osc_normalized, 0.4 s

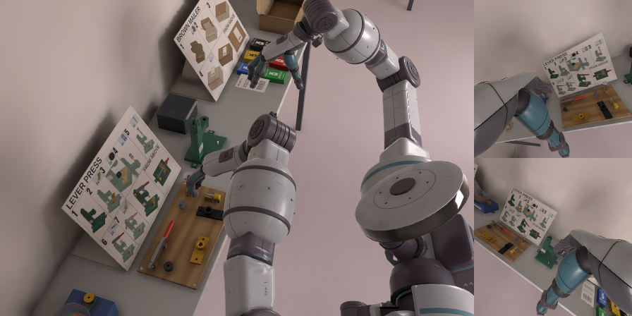R 458 -537 330, -2 18 -98, 100 -8 -4, 119, tips 21 -14 152, 30 130 154, 6 130 155. L 591 -113 346, 0 0 -100, -100 0 0, 119, tips 21 14 152, 30 -130 154, 6 -130 154. Base. Camera 497 734 1460, 4 -65 -76, -100 -6 -1

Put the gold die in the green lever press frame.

[0.102, 0.140, -0.088, 0.114, 0.031, -0.047, -1.00, 0.000, 0.000, 0.000, 0.000, 0.000, 0.000, 0.000, 0.000, 0.000, 0.000, 0.000, 0.000, 0.000, 0.000, 0.000, -1.00, 0.000, 0.000, 0.000, 0.000, 0.000, 0.000, 0.000, 0.000, 0.000, 0.000, 0.000, 0.000]
